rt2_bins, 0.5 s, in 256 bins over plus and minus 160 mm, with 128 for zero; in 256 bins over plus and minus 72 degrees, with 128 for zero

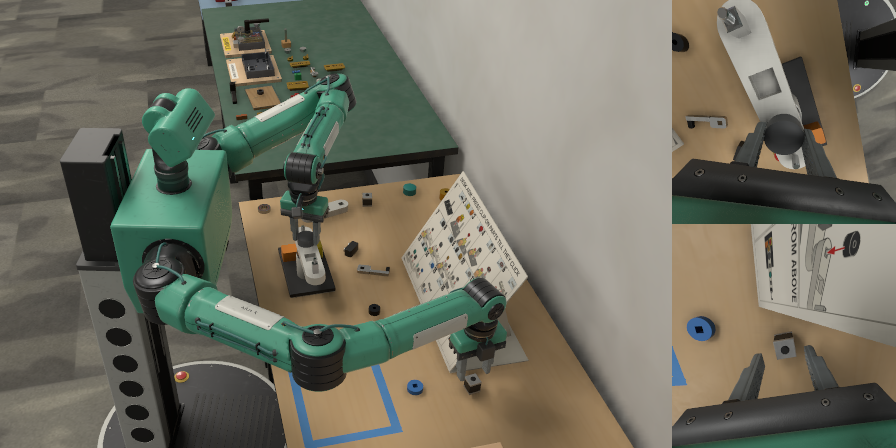R 736 -275 62, 1 0 -100, 93 38 1, 51. L 342 98 133, 1 2 -100, -96 27 0, 45. Base. Camera 497 -1443 1325, -4 80 -60, 100 5 -1

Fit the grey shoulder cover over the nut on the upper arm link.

0 128 128 128 128 128 128 137 128 128 130 128 128 128 175 128 128 128
